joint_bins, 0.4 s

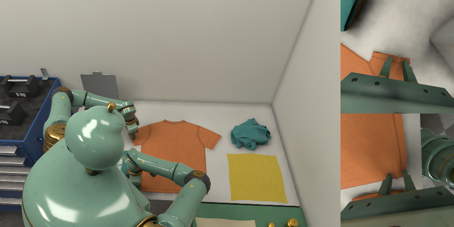R joints 74 -11 -107 95 -143 97 -52, 259 117 14, -1 0 -100, -72 -69 1, 30. L joints 70 67 -91 105 -131 81 4, 415 361 14, 0 0 -100, 26 96 1, 29. Torso joints 327. Base. Camera -35 -414 1131, 47 49 -74, 72 -70 -1

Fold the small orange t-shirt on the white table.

128 127 129 125 129 128 127 52 128 128 128 128 128 128 128 50 128 128 128 128
